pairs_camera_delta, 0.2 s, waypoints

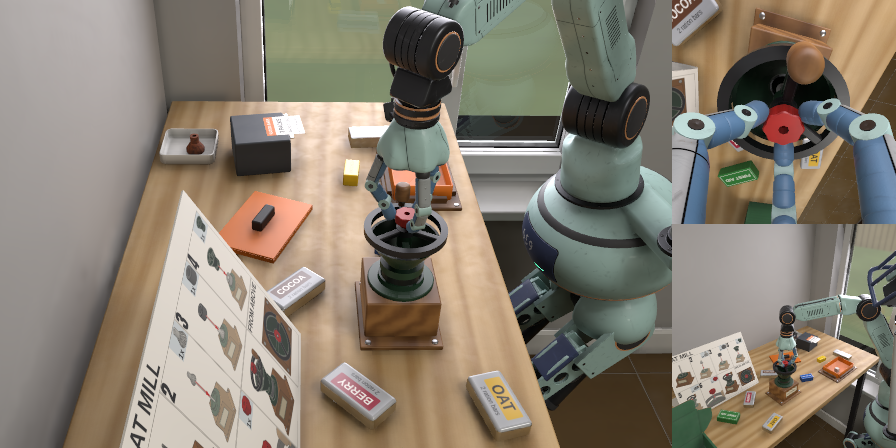R 100 -15 1029, -2 81 59, 97 16 -18, 29, tips 0 -23 147, 19 11 147, -20 11 147. Base. Camera 792, 3 -80 -59

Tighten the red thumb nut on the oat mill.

position x=+0 y=+1 z=+0 rotation rx=-0.5 ry=+14.5 rz=+10.7 grip=-17 thumb thumb_x=+0 thumb_y=+11 thumb_z=-6 index index_x=-16 index_y=-9 index_z=-9 middle middle_x=+17 middle_y=-9 middle_z=-9 | base forward=+0 left=+0 turn_left=+0.0
